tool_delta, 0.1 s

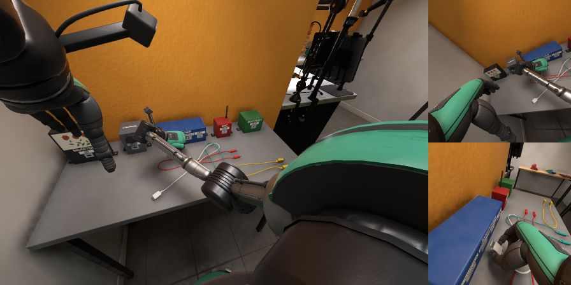R -157 499 546, -14 89 43, 95 0 31, 7, tips 15 31 124, 15 62 125, 7 45 63, -10 43 56, -22 42 51. L -190 187 200, 0 100 0, 63 0 -78, 96, tips 15 12 123, 21 -106 124, 4 -106 125, -13 -107 122, -28 -104 102. Base. Head -39 39. Camera 549, 2 67 75, 100 -3 0

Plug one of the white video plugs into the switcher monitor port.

R479496497500508499493t501510498i501491497m500500500r500500501l500500500 L500500500
